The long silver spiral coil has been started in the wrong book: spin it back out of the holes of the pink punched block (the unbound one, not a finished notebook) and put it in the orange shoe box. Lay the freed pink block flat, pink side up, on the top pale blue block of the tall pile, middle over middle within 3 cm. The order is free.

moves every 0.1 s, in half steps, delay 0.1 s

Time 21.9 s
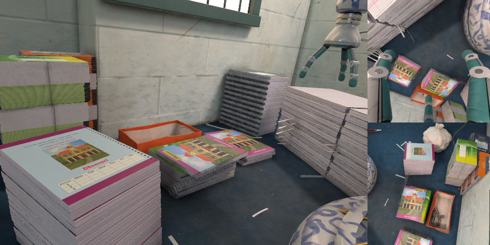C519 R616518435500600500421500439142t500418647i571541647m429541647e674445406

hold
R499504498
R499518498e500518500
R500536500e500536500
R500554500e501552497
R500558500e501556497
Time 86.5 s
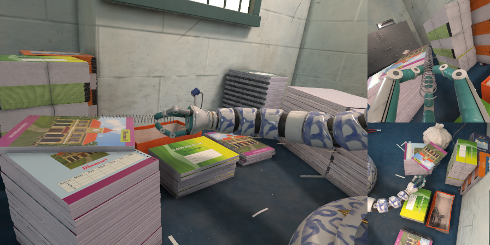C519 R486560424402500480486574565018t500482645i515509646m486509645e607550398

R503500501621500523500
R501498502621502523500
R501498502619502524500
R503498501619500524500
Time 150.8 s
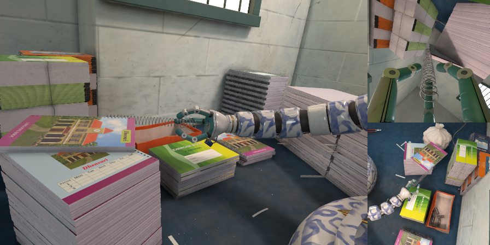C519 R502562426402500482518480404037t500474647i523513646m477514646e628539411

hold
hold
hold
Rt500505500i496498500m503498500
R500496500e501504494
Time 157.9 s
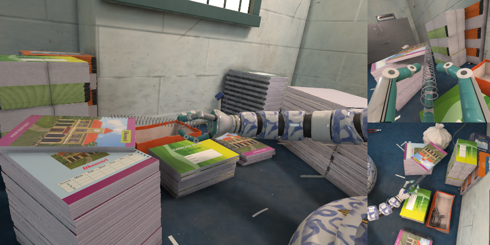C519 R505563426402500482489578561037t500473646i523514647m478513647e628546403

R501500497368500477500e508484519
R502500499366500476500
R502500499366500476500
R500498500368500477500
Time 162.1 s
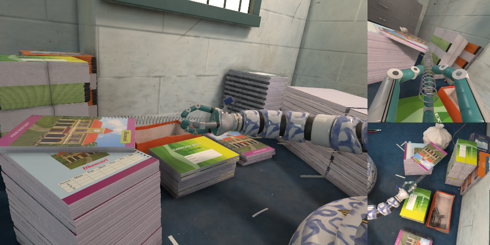C519 R506560426402500483483491598019t500481646i515508645m486508645e625551395

R500498500626500520500
R503498501624500521500
R503500501623500519500e494504492
R502500499623498519500
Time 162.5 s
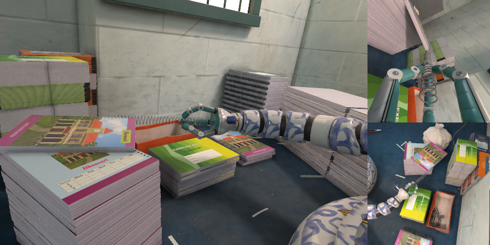C519 R506560426401500483487433573019t500481646i515508645m486508645e624551393

R502500499623500519500t500512494m512492493
R503498501620500519500e497500495
R501498502616500519500e501500497
R500498500613500519500e501498502
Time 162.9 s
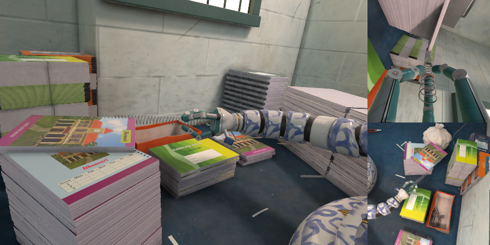C519 R507561426402500482499400502019t500481645i515508645m485507645e623552392

R500498500613500519500e503500501
R502498499613500519500
R502498499611502520500e503500501
R501498502611502520500
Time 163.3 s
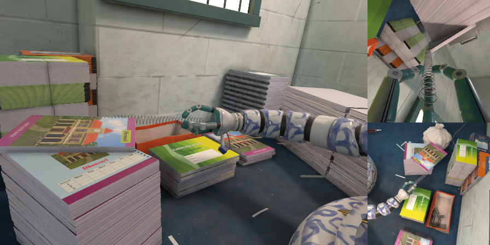C519 R507561426402500482509415448019t500481645i515508645m485507645e623552392

R500498500605502517500e504498502
R501498502574502512500
R502498499541500506500
R500498500514500503500
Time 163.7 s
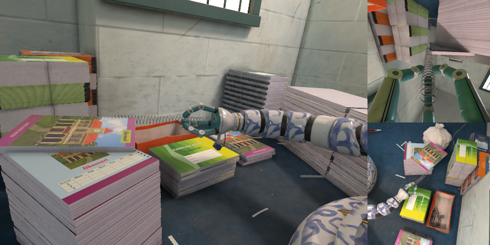C519 R507560426401500483515456412019t500481645i515508645m485507645e623552392

hold
hold
hold
R502504499t500506498i495496498m506496497
R501510497t500499500i499500500m501500500
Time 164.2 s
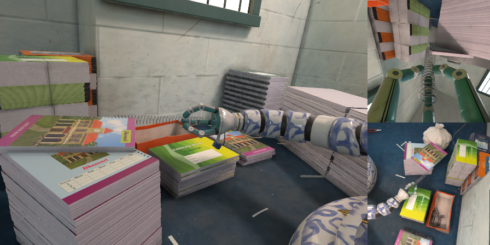C519 R507560426402500483516459410019t500481645i515508645m485507645e623552392

R499514498t500498500i502501500m498501500
R500514500494500499500t500496500i503502500m496502500
R500510500461500493500t500497500i504502500
R500504500423500488500t500497500
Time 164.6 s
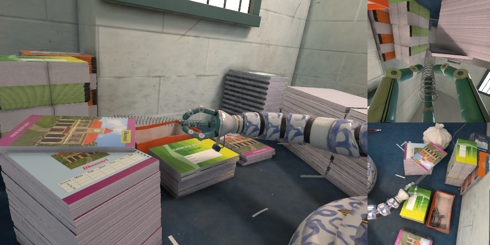C519 R507563426402500483516457411025t500478646i517509646m483509645e623552392

R499500498394500481500t500500499m498501500e510498510
R500500500383500479500t500499500i502502500m497502500
R500498500379500480500i502502501m497503501
R502498499376500479500t500498501i502502500m497503501e512494511
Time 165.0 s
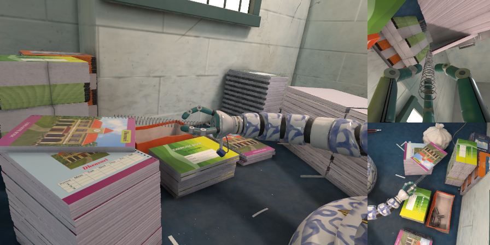C519 R507563426402500483508413451031t500476645i520511646m480510645e624552393

R501498497376500479500t500498501i502501501
R501498497375500477500
R500498500373500478500i501501500e513492515
R499498498373500478500
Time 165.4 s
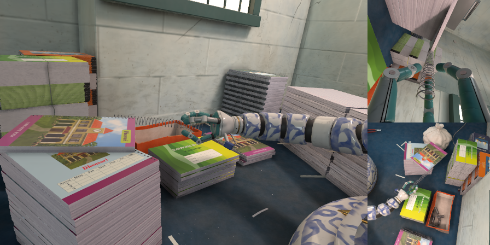C519 R507563426402500483494405531036t500474647i522513647m478513646e626551396

R500500500373500478500
R500498500373500478500
R499496498374500480500e511490516
R499498498376500479500
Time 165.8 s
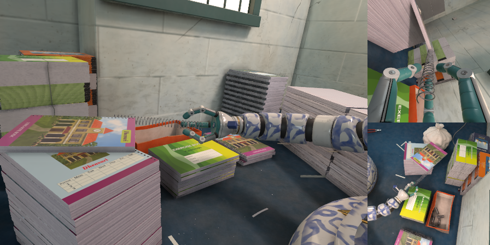C519 R507563426402500482485445582036t500474647i523513646m478513646e627550397

R499498498375500477500
R499498498373500478500
R500498500370500478500
R500500500369500476500e511486519
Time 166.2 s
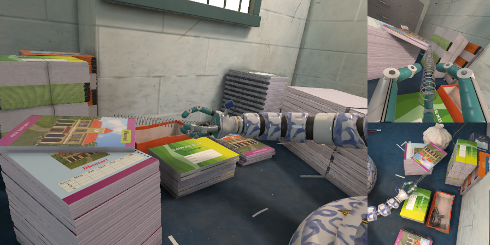C519 R507563426402500482483516597036t500474647i523513646m478513646e629548400

R500500500369500476500
R500500500369500476500
R502500499368502477500e510484518
R502500499366500476500
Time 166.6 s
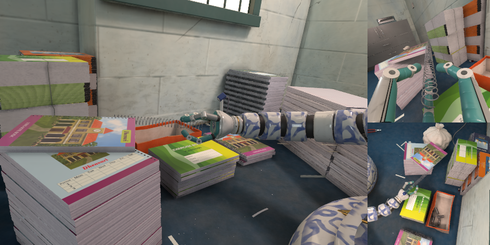C519 R507563426402500482490581558036t500474647i523513646m478513646e630546403

R501500497366500476500
R500498500368500477500
R499498498368500477500
R499496498369500476500e505482521
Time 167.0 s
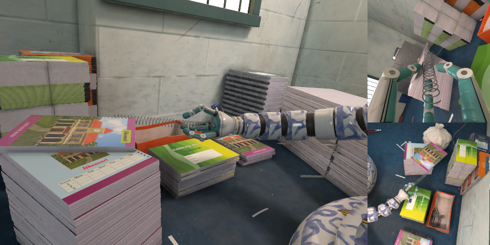C519 R507563426402500483504596473036t500474647i523513646m478513646e632543407

R499496498372500477500
R499498498376500479500
R500500500379502480500
R500500500379500480500
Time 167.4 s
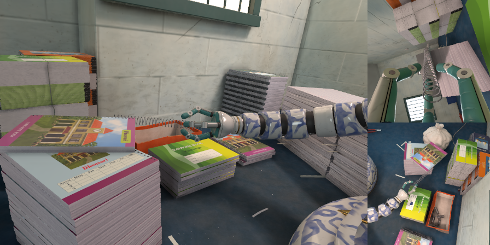C519 R507563426402500482514559421036t500474647i523513646m478513646e632540410

R500500500380500478500
R500498500380500478500
R500500500386500479500
R502498499418500487500
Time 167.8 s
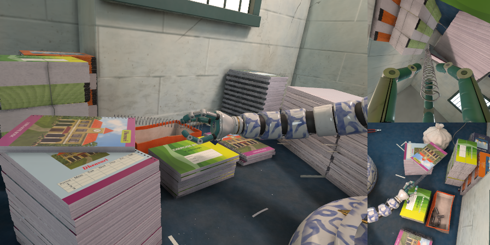C519 R507563426401500483517492402036t500474647i523513646m478513646e632540411

hold
R500498500486500497500
hold
hold
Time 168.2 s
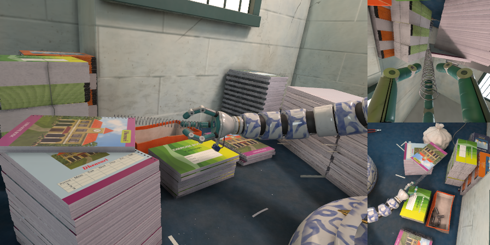C519 R507563426401500483516464408036t500474647i523513646m478513646e632540411

hold
Rt500505500i496498500m504498500
R502496499e500506493
R501494497t500505500e500504493
R500490500t500504500i496498500m504498500e502504492
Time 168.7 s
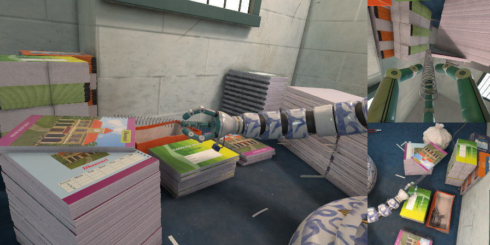C519 R507563426401500483516464408029t500478647i520512646m481511646e632540410

R499488498t500501500i499499500m501499500
R500484500508500502500t500505498i494496498m506496498
R502486499546500507500t500509496i489493495m510494495
R502492499589500516500t500506498i493496497m507496497
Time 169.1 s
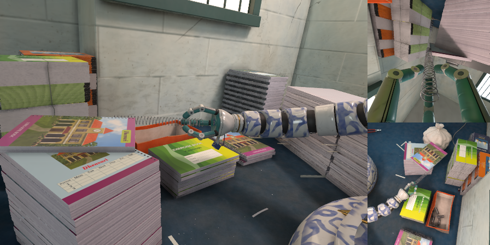C519 R507561426401500483516467407022t500481646i517510646m484509646e633540409

R503496501621500520500t500506498i493496497m507496497
R501498502635500523500t500507497i492495496m508496496
R501498502636500525500t500508496i491494495m509495495e496516483
R501498502635500523500t500509496i490494495m510495495
